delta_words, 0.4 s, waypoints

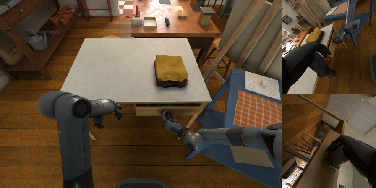R 165 725 386, 0 20 98, -100 -1 1, 15, tips 17 28 123, 25 61 125, 6 59 123, -13 55 120. L -127 487 234, 0 100 -1, -79 -1 -62, 58, tips 16 -10 124, 27 -84 125, 6 -84 125, -16 -84 121. Base. Head 0 52. Camera 1389, 0 80 60, 100 0 0

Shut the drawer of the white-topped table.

R left 2 up 3 away 11 tipaway 0 close 15t503529489i498481492m500494498r500501501 L left 1 up 6 tipaway 1 open 1t500500500i500500500m500500499r500500500 B500500500 E501500
